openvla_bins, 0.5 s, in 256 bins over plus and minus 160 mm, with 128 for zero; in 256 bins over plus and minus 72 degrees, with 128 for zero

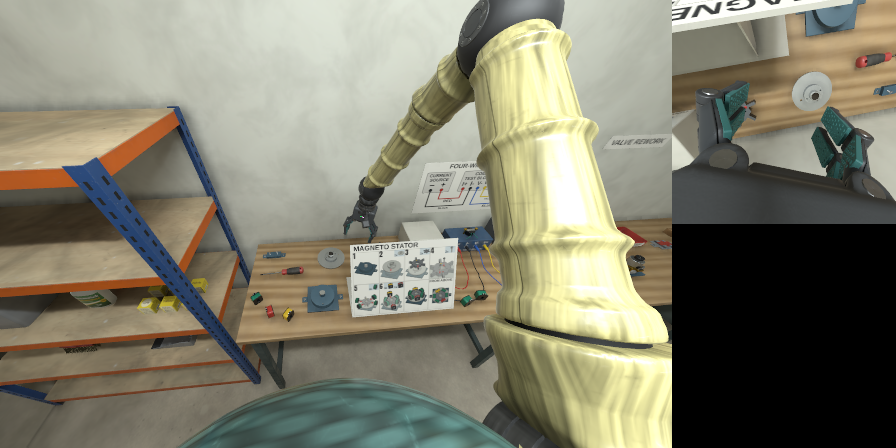R 94 38 921, -12 70 71, -93 -32 17, 91. Base. Camera 877, 0 -75 -66

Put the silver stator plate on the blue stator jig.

67 162 194 101 155 180 199 128 128 128
